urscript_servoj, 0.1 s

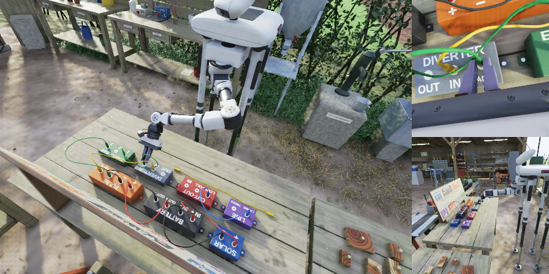R joints -36 93 106 119 -41 -74 -96, 774 -155 71, 67 1 -74, 0 -100 -1, 11. Torso joints 666. Base. Camera 1208 311 854, -67 -24 -71, -42 90 9
servoj([-0.6256, 1.6312, 1.8554, 2.0824, -0.7184, -1.2985, -1.6700])
rq_move(229)
set_torso([0.666])
set_base([0.000, 0.000, 0.0000])

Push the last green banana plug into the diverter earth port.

servoj([-0.6213, 1.6126, 1.8721, 2.0738, -0.6975, -1.2944, -1.6743])
rq_move(255)
set_base([0.000, 0.000, 0.0003])
